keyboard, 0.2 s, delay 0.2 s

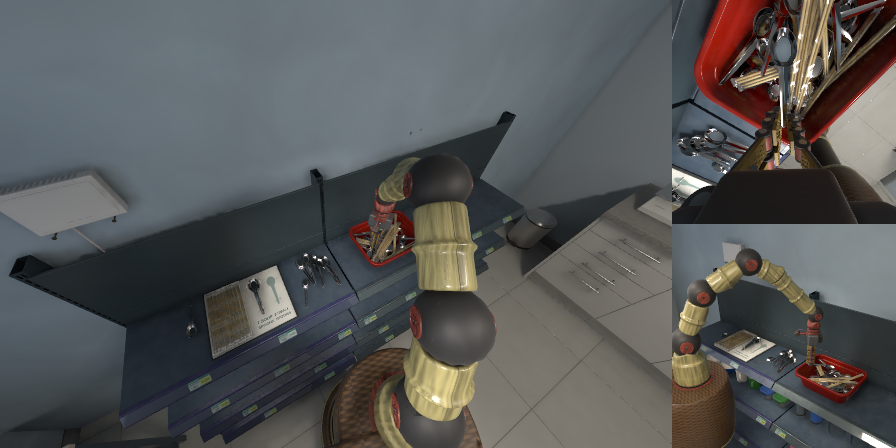R 177 816 603, -3 100 -6, 92 0 -39, 8. Base. Camera 957, 0 75 66, 100 0 0

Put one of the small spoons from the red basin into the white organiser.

> a10 r5 w3 i1 q12 x8
